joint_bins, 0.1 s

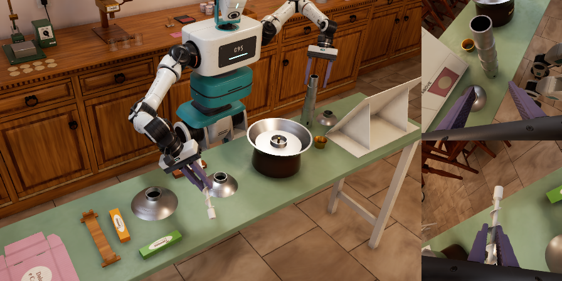R joints 49 55 -10 67 -102 99 35, 552 -469 153, 35 43 -83, -54 -63 -55, 17. L joints 57 113 -55 131 -58 62 -44, 318 330 172, 26 -43 -87, -86 -51 0, 74. Torso joints 377. Base. Camera 1307 -1021 1017, -64 49 -59, 60 80 0

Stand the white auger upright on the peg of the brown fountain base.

127 123 129 137 132 130 149 0 128 128 129 128 128 129 128 148 127 128 128 128
